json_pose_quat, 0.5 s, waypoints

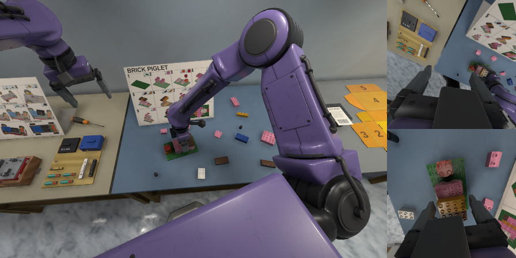R 443 -107 63, 0 0 -100, 100 -7 0, 82. L 561 145 339, 0 0 -100, 0 -100 0, 94. Base. Camera 115 -27 694, 50 -21 -84, -38 -92 0
{"right": {"position": [0.443, -0.107, 0.063], "rotation": [0.001, 0.732, 0.681, 0.000], "gripper": 0.082}, "left": {"position": [0.561, 0.145, 0.339], "rotation": [0.000, -1.000, 0.000, 0.000], "gripper": 0.094}, "base": [0.000, 0.000, 0.000]}

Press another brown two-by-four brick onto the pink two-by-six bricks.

{"right": {"position": [0.435, -0.113, 0.090], "rotation": [0.000, 0.708, 0.706, 0.004]}, "left": {"position": [0.560, 0.145, 0.339]}, "base": [0.000, 0.000, -0.001]}
